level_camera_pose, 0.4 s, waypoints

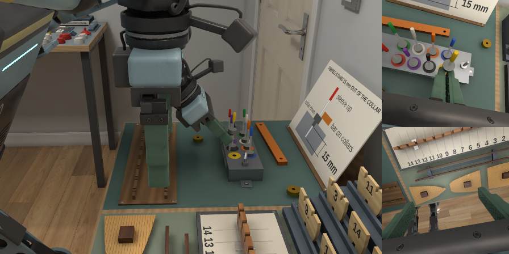R -34 218 389, 0 100 0, 2 0 -100, 110. L 75 388 734, 65 76 3, 4 0 -100, 3. Base. Camera 1303, 0 44 90, 100 0 0
R492554347500600500502500400110 L519597433565576503504500400003 B500500500

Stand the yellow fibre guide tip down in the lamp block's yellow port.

L521599433568573503504500400000
